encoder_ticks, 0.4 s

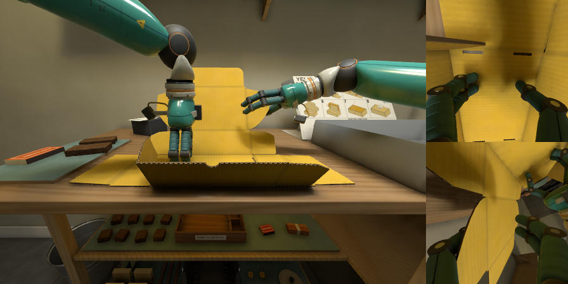R joints 65 51 -26 79 110 -57 -119, 644 -118 129, 32 87 -38, -80 46 38, 61, tips 0 -39 145, 12 39 146, -12 39 146. L joints 116 46 -99 94 -83 68 71, 517 65 23, 7 0 -100, 100 -1 7, 64, tips 0 41 146, 12 -40 147, -12 -40 147. Torso joints 429. Base. Head 0 17. Camera 195 0 169, 96 0 -29, 0 -100 0
2791,2623,1757,2943,3300,1401,691,61,0,-39,145,12,39,146,-12,39,146,3372,2567,925,3123,1103,2816,2856,64,0,41,146,12,-40,147,-12,-40,147,429,0,0,2048,2047,2244

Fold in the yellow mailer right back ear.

2833,2575,1702,2837,3270,1498,967,62,0,-40,145,12,40,147,-12,40,146,3369,2566,916,3135,1081,2803,2876,67,0,40,145,12,-43,148,-12,-44,148,428,0,0,2048,2047,2244
